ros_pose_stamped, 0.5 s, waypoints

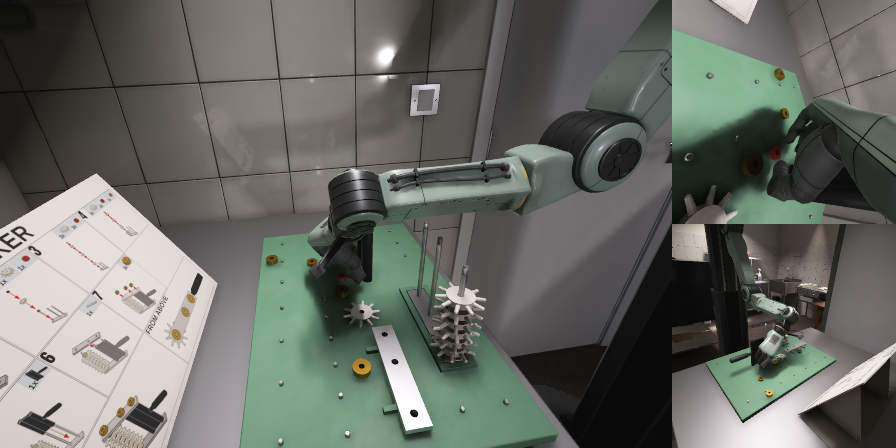R 627 -58 33, -32 -25 -91, 63 -78 0, 20, tips 22 29 128, 23 83 131, 8 53 89, -13 48 79. Base. Camera 631 481 422, 2 -89 -46, -100 0 -4
pose: {position: {x: 0.6272, y: -0.0584, z: 0.0334}, orientation: {x: 0.923, y: 0.324, z: -0.196, w: 0.069}}
gripper: {position: 0.0200}
thumb: {thumb_x: 0.0224, thumb_y: 0.0290, thumb_z: 0.1284}
index: {index_x: 0.0226, index_y: 0.0833, index_z: 0.1306}
middle: {middle_x: 0.0082, middle_y: 0.0529, middle_z: 0.0892}
ring: {ring_x: -0.0134, ring_y: 0.0481, ring_z: 0.0795}
base: {forward: 0.0000, left: 0.0000, turn_left: 0.000}

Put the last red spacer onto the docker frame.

pose: {position: {x: 0.6275, y: -0.0575, z: 0.0180}, orientation: {x: 0.923, y: 0.324, z: -0.196, w: 0.069}}
gripper: {position: 0.0156}
thumb: {thumb_x: 0.0220, thumb_y: 0.0325, thumb_z: 0.1284}
index: {index_x: 0.0229, index_y: 0.0793, index_z: 0.1298}
middle: {middle_x: 0.0082, middle_y: 0.0519, middle_z: 0.0889}
ring: {ring_x: -0.0134, ring_y: 0.0491, ring_z: 0.0795}
base: {forward: 0.0001, left: 0.0000, turn_left: 0.000}
